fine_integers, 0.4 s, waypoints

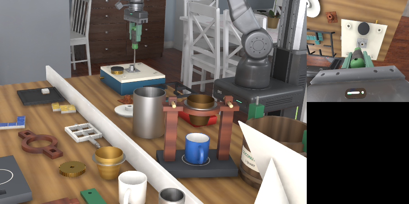R 444 -353 1008, 0 -1 -100, 19 -98 1, 33. Base. Camera 1314 1323 1403, -47 -81 -34, -87 49 4
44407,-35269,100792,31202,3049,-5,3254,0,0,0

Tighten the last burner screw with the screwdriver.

44396,-35326,100809,31334,-2,16,42,1,3,-1
